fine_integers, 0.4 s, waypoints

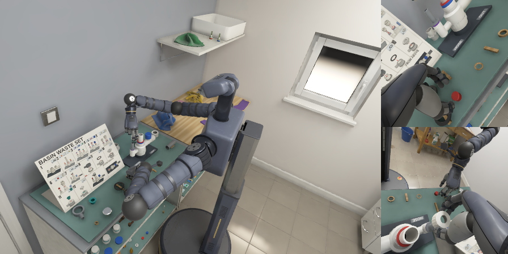R 528 16 225, -1 -2 -100, -61 79 -1, 31, tips 16 24 124, 24 70 126, 6 70 125, -10 42 56, -22 42 51. L 397 190 73, 0 0 -100, -87 50 0, 39, tips 15 -20 124, 24 -74 125, 6 -74 126, -10 -40 66, -21 -39 59. Base. Camera -96 983 1131, 23 -79 -57, -92 -37 14
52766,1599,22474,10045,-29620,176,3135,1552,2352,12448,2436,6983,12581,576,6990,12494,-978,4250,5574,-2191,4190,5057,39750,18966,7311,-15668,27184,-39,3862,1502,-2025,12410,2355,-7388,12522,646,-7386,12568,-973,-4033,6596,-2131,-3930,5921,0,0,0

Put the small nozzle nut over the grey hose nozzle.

53495,2516,20344,10727,-29500,104,1669,1651,3752,12048,2251,6044,12356,576,6390,12294,-988,4269,5551,-2157,4191,5054,39728,18879,7329,-15667,27185,-38,3897,1511,-2026,12390,2422,-7343,12495,645,-7404,12573,-975,-4037,6604,-2110,-3930,5928,2,-2,-2
